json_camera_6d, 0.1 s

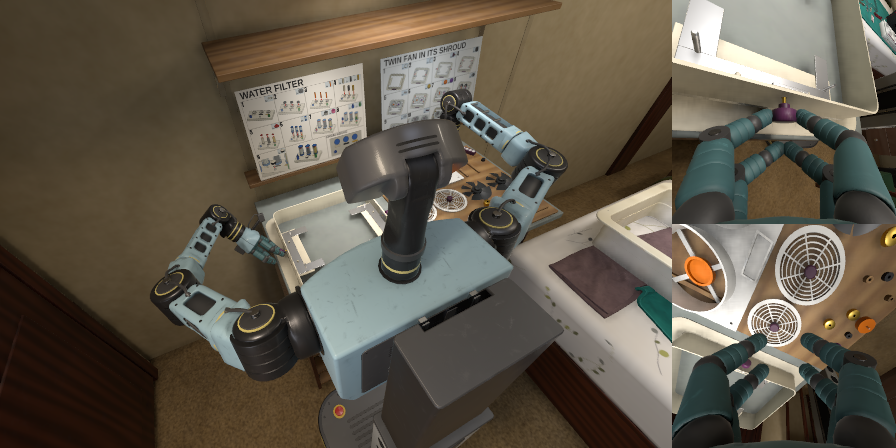R 340 -181 1052, -5 79 61, 82 37 -43, 33, tips 19 -24 131, 19 24 131, -19 24 131, -19 -24 131. L -191 104 1012, 75 54 38, 32 21 -92, 18, tips 18 17 131, 19 -17 130, -19 -6 127, -19 6 127. Base. Camera 828, -6 -69 -72
{"right": {"position": [0.340, -0.181, 1.052], "rotation": [0.564, -0.481, 0.672, 0.825, 0.373, -0.425], "gripper": 0.033, "thumb": [0.019, -0.024, 0.131], "index": [0.019, 0.024, 0.131], "middle": [-0.019, 0.024, 0.131], "ring": [-0.019, -0.024, 0.131]}, "left": {"position": [-0.191, 0.104, 1.012], "rotation": [0.574, -0.818, 0.018, 0.323, 0.206, -0.924], "gripper": 0.018, "thumb": [0.018, 0.017, 0.131], "index": [0.019, -0.017, 0.130], "middle": [-0.019, -0.006, 0.127], "ring": [-0.019, 0.006, 0.127]}, "base": [0.000, 0.000, 0.000]}

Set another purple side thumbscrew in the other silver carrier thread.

{"right": {"position": [0.340, -0.181, 1.052], "rotation": [0.563, -0.480, 0.672, 0.825, 0.373, -0.425], "gripper": 0.033, "thumb": [0.019, -0.025, 0.131], "index": [0.019, 0.024, 0.131], "middle": [-0.019, 0.024, 0.131], "ring": [-0.019, -0.024, 0.131]}, "left": {"position": [-0.187, 0.103, 1.013], "rotation": [0.574, -0.819, 0.019, 0.323, 0.205, -0.924], "gripper": 0.003, "thumb": [0.018, 0.007, 0.128], "index": [0.018, 0.001, 0.123], "middle": [-0.019, -0.002, 0.125], "ring": [-0.019, 0.001, 0.125]}, "base": [0.000, 0.000, 0.000]}
